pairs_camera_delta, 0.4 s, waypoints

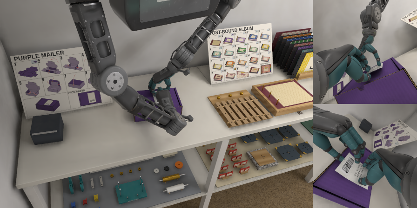R 19 -56 1305, -4 75 66, -99 8 -14, 41, tips 15 19 124, 21 74 126, 4 75 125, -12 76 122. L 26 -28 1247, -22 -3 97, 20 98 7, 34, tips 15 -19 123, 24 -68 125, 6 -67 125, -10 -40 65. Base. Camera 908, 3 -75 -66

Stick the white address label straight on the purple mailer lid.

R: position x=+2 y=+3 z=+4 rotation rx=+0.2 ry=+0.5 rz=-0.3 grip=+3 thumb thumb_x=+0 thumb_y=+0 thumb_z=+0 index index_x=+1 index_y=+5 index_z=+1 middle middle_x=+0 middle_y=+1 middle_z=+0 | L: position x=+0 y=-2 z=-2 rotation rx=-0.6 ry=+0.2 rz=-0.3 grip=-3 thumb thumb_x=+1 thumb_y=-3 thumb_z=+1 index index_x=+0 index_y=+1 index_z=+0 middle middle_x=+0 middle_y=+0 middle_z=+0 ring ring_x=+0 ring_y=+0 ring_z=+1 | base forward=+0 left=+0 turn_left=+0.0
